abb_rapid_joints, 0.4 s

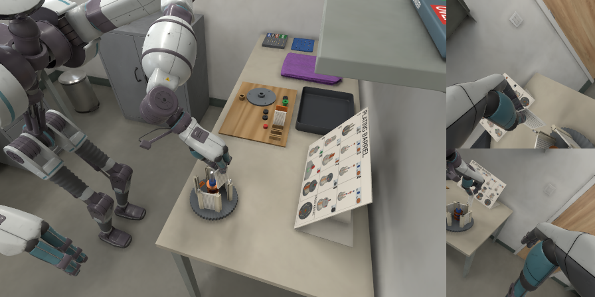R joints 26 66 36 129 72 -98 23, 516 -496 339, 0 0 -100, 100 0 0, 119, tips 21 -14 152, 30 130 154, 6 130 155. L joints 139 11 -116 102 55 -69 86, 769 -135 251, 25 19 -95, -95 25 -20, 0, tips 22 -50 152, 25 -67 154, 9 -56 78. Torso joints 444. Base. Camera 915 -585 844, -20 65 -73, 96 27 -2
T_ROB_R: MoveAbsJ [26.1,65.8,35.6,128.7,72.4,-98.3,22.9], vmax, fine, tool0;
T_ROB_R: g_MoveTo 119.0;
T_ROB_R: Set_thumb [21.3,-13.6,151.9];
T_ROB_R: Set_index [30.0,129.6,153.6];
T_ROB_R: Set_middle [5.7,130.3,154.5];
T_ROB_L: MoveAbsJ [139.4,10.9,-116.0,101.9,54.6,-68.7,86.1], vmax, fine, tool0;
T_ROB_L: g_MoveTo 0.0;
T_ROB_L: Set_thumb [21.5,-50.3,152.3];
T_ROB_L: Set_index [25.4,-67.3,154.3];
T_ROB_L: Set_middle [8.7,-56.3,78.5];
Set_torso [443.7];
Set_base [0.0,0.0,0.0];

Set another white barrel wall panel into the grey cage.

T_ROB_R: Set_index [30.0,129.5,153.6];
T_ROB_R: Set_middle [5.7,130.2,154.5];
T_ROB_L: MoveAbsJ [137.7,10.5,-117.0,102.5,51.0,-69.9,88.8], vmax, fine, tool0;
T_ROB_L: Set_thumb [26.6,-81.4,137.7];
T_ROB_L: Set_index [30.7,-37.2,139.0];
T_ROB_L: Set_middle [8.8,-56.3,78.4];
